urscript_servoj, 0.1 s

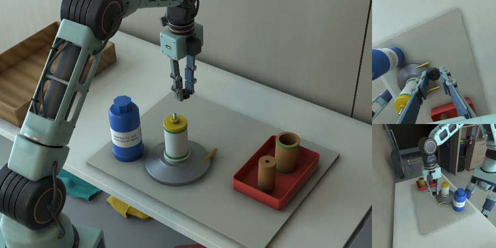R joints 18 37 6 79 -4 65 -74, 584 -141 163, 0 1 -100, 88 -47 -1, 29. Torso joints 366. Base. Camera -664 -538 1116, 74 23 -63, 27 -96 -4
servoj([0.3226, 0.6372, 0.1101, 1.3741, -0.0648, 1.1376, -1.2918])
rq_move(202)
set_torso([0.366])
set_base([0.000, 0.000, 0.0000])

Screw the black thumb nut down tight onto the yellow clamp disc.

servoj([0.4335, 0.5165, 0.2276, 1.4651, -0.1130, 1.1833, -1.7764])
rq_move(255)
